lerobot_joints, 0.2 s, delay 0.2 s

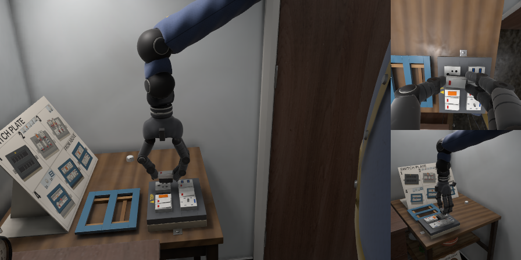R joints 89 52 -115 111 -66 -10 -62, 656 -327 98, 1 0 -100, -87 -50 -1, 40, tips 0 -32 176, 15 30 178, -15 31 178. Torso joints 829. Base. Camera 194 372 567, 42 -82 -38, -89 -45 -3
{"j1.pos": 89.4, "j2.pos": 51.6, "j3.pos": -115.0, "j4.pos": 111.0, "j5.pos": -66.0, "j6.pos": -10.1, "j7.pos": -62.3, "grip.pos": 26, "thumb_x.pos": 0.0, "thumb_y.pos": -31.7, "thumb_z.pos": 176.4, "index_x.pos": 15.2, "index_y.pos": 30.4, "index_z.pos": 178.0, "middle_x.pos": -15.2, "middle_y.pos": 31.1, "middle_z.pos": 178.2, "t1.pos": 829.4, "forward.pos": 0.0, "left.pos": 0.0, "turn_left.pos": 0.0}

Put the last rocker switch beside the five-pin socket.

{"j1.pos": 88.0, "j2.pos": 49.0, "j3.pos": -114.5, "j4.pos": 111.9, "j5.pos": -66.0, "j6.pos": -11.2, "j7.pos": -61.1, "grip.pos": 16, "thumb_x.pos": 0.0, "thumb_y.pos": -27.7, "thumb_z.pos": 175.5, "index_x.pos": 15.2, "index_y.pos": 27.3, "index_z.pos": 176.9, "middle_x.pos": -15.2, "middle_y.pos": 26.8, "middle_z.pos": 177.0, "t1.pos": 829.6, "forward.pos": 0.0, "left.pos": 0.0, "turn_left.pos": 0.0}
